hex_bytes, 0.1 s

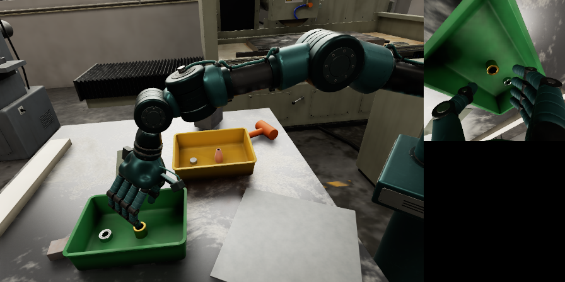R -200 434 442, -29 95 -8, -52 -22 -83, 60, tips 0 -40 145, 35 38 147, 12 38 147, -12 38 147, -35 38 147. Camera 1265, -3 51 86, 100 6 0

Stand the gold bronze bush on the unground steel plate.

800800800800800800857800800800800800800800800800800800800800800800
